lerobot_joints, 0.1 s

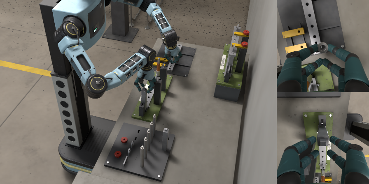R joints 49 35 -64 109 -121 101 63, 415 -116 148, -2 -1 -100, -100 0 2, 29, tips 18 -22 131, 19 23 131, -19 18 129, -19 -18 129. L joints 56 41 -79 93 -132 93 41, 485 247 89, 8 33 -94, 98 -22 1, 15, tips 19 16 129, 19 -16 130, -19 -5 127, -19 5 126. Torso joints 809. Base. Camera 779 -1359 1319, -23 70 -68, 95 31 0
{"right_j1.pos": 48.6, "right_j2.pos": 34.7, "right_j3.pos": -63.5, "right_j4.pos": 108.6, "right_j5.pos": -121.0, "right_j6.pos": 101.0, "right_j7.pos": 63.1, "right_grip.pos": 26, "right_thumb_x.pos": 18.3, "right_thumb_y.pos": -22.3, "right_thumb_z.pos": 130.6, "right_index_x.pos": 18.6, "right_index_y.pos": 22.6, "right_index_z.pos": 130.8, "right_middle_x.pos": -18.6, "right_middle_y.pos": 17.6, "right_middle_z.pos": 128.9, "right_ring_x.pos": -18.6, "right_ring_y.pos": -17.6, "right_ring_z.pos": 129.0, "left_j1.pos": 56.4, "left_j2.pos": 40.6, "left_j3.pos": -78.8, "left_j4.pos": 93.3, "left_j5.pos": -131.7, "left_j6.pos": 93.1, "left_j7.pos": 40.7, "left_grip.pos": 14, "left_thumb_x.pos": 19.3, "left_thumb_y.pos": 15.5, "left_thumb_z.pos": 129.4, "left_index_x.pos": 18.6, "left_index_y.pos": -16.0, "left_index_z.pos": 130.4, "left_middle_x.pos": -18.6, "left_middle_y.pos": -5.2, "left_middle_z.pos": 126.5, "left_ring_x.pos": -18.6, "left_ring_y.pos": 4.6, "left_ring_z.pos": 126.3, "t1.pos": 808.7, "forward.pos": 0.0, "left.pos": 0.0, "turn_left.pos": 0.0}

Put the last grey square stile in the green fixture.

{"right_j1.pos": 50.7, "right_j2.pos": 36.3, "right_j3.pos": -61.3, "right_j4.pos": 110.0, "right_j5.pos": -118.1, "right_j6.pos": 103.3, "right_j7.pos": 61.9, "right_grip.pos": 27, "right_thumb_x.pos": 18.3, "right_thumb_y.pos": -23.5, "right_thumb_z.pos": 130.9, "right_index_x.pos": 18.6, "right_index_y.pos": 23.2, "right_index_z.pos": 130.4, "right_middle_x.pos": -18.6, "right_middle_y.pos": 23.1, "right_middle_z.pos": 130.7, "right_ring_x.pos": -18.6, "right_ring_y.pos": -23.1, "right_ring_z.pos": 130.7, "left_j1.pos": 58.5, "left_j2.pos": 50.1, "left_j3.pos": -82.7, "left_j4.pos": 110.7, "left_j5.pos": -134.0, "left_j6.pos": 88.2, "left_j7.pos": 20.3, "left_grip.pos": 0, "left_thumb_x.pos": 18.3, "left_thumb_y.pos": -7.5, "left_thumb_z.pos": 118.4, "left_index_x.pos": 18.6, "left_index_y.pos": 21.1, "left_index_z.pos": 107.4, "left_middle_x.pos": -18.6, "left_middle_y.pos": 17.8, "left_middle_z.pos": 110.5, "left_ring_x.pos": -18.6, "left_ring_y.pos": -18.4, "left_ring_z.pos": 110.3, "t1.pos": 808.8, "forward.pos": -0.1, "left.pos": 0.2, "turn_left.pos": 0.0}
